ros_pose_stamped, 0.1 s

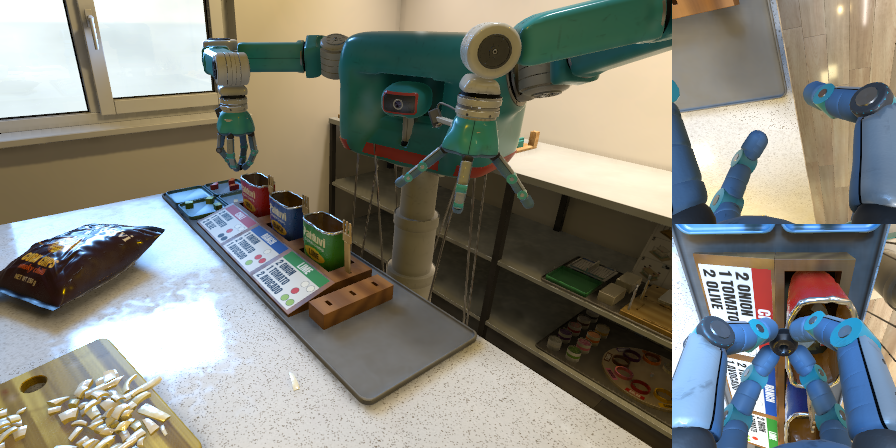R 405 -255 145, 1 0 -100, -54 84 0, 15, tips 0 -15 122, 14 0 122, 0 14 123, -14 0 123. L 391 300 209, 2 -4 -100, -92 -39 0, 40, tips 0 26 123, 95 0 110, 0 -26 123, -96 0 109. Base. Camera 976 567 449, -68 -60 -42, -67 74 2
right_pose: {position: {x: 0.4052, y: -0.2547, z: 0.1454}, orientation: {x: -0.281, y: 0.960, z: -0.001, w: 0.003}}
right_gripper: {position: 0.0153}
right_thumb: {thumb_x: 0.0000, thumb_y: -0.0148, thumb_z: 0.1224}
right_index: {index_x: 0.0145, index_y: 0.0000, index_z: 0.1221}
right_middle: {middle_x: 0.0000, middle_y: 0.0139, middle_z: 0.1227}
right_ring: {ring_x: -0.0140, ring_y: 0.0000, ring_z: 0.1225}
left_pose: {position: {x: 0.3912, y: 0.2997, z: 0.2087}, orientation: {x: 0.833, y: -0.552, z: 0.017, w: 0.012}}
left_gripper: {position: 0.0395}
left_thumb: {thumb_x: 0.0000, thumb_y: 0.0264, thumb_z: 0.1230}
left_index: {index_x: 0.0951, index_y: 0.0000, index_z: 0.1096}
left_middle: {middle_x: 0.0000, middle_y: -0.0265, middle_z: 0.1231}
left_ring: {ring_x: -0.0959, ring_y: 0.0000, ring_z: 0.1087}
base: {forward: 0.0000, left: 0.0000, turn_left: 0.000}

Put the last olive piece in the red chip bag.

right_pose: {position: {x: 0.3872, y: -0.2190, z: 0.1366}, orientation: {x: -0.281, y: 0.960, z: 0.001, w: 0.002}}
right_gripper: {position: 0.0008}
right_thumb: {thumb_x: 0.0000, thumb_y: -0.0124, thumb_z: 0.1214}
right_index: {index_x: 0.0103, index_y: 0.0000, index_z: 0.1203}
right_middle: {middle_x: 0.0000, middle_y: 0.0090, middle_z: 0.1204}
right_ring: {ring_x: -0.0083, ring_y: 0.0000, ring_z: 0.1201}
left_gripper: {position: 0.0396}
left_thumb: {thumb_x: 0.0000, thumb_y: 0.0265, thumb_z: 0.1230}
left_index: {index_x: 0.0967, index_y: 0.0000, index_z: 0.1080}
left_middle: {middle_x: 0.0000, middle_y: -0.0266, middle_z: 0.1230}
left_ring: {ring_x: -0.0961, ring_y: 0.0000, ring_z: 0.1093}
